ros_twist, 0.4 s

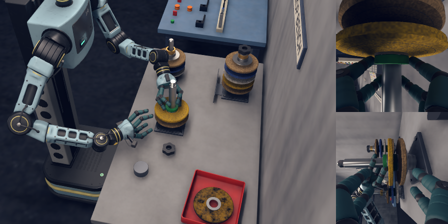R 435 -214 92, 70 72 -5, -4 -4 -100, 69, tips 19 -43 131, 19 41 132, -19 41 131, -19 -41 132. L 525 -127 127, 43 -76 -49, 87 50 0, 54, tips 18 35 131, 19 -36 131, -19 -18 129, -19 17 128. Base. Camera 702 -1256 1291, -12 68 -73, 98 19 2

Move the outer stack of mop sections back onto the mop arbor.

right_twist: {linear: {x: 0.000, y: 0.000, z: 0.000}, angular: {x: 0.00, y: 0.00, z: 0.00}}
right_gripper: {position: 0.079}
right_thumb: {thumb_x: 0.000, thumb_y: 0.000, thumb_z: 0.000}
right_index: {index_x: 0.000, index_y: 0.000, index_z: 0.000}
right_middle: {middle_x: 0.000, middle_y: 0.000, middle_z: 0.000}
right_ring: {ring_x: 0.000, ring_y: 0.000, ring_z: 0.000}
left_twist: {linear: {x: -0.016, y: 0.028, z: 0.009}, angular: {x: 0.00, y: 0.00, z: 0.00}}
left_gripper: {position: 0.082}
left_thumb: {thumb_x: 0.000, thumb_y: 0.028, thumb_z: 0.001}
left_index: {index_x: 0.000, index_y: -0.024, index_z: 0.001}
left_middle: {middle_x: 0.000, middle_y: -0.064, middle_z: 0.006}
left_ring: {ring_x: 0.000, ring_y: 0.068, ring_z: 0.007}
cmd_vel: {linear: {x: 0.000, y: 0.000}, angular: {z: 0.000}}
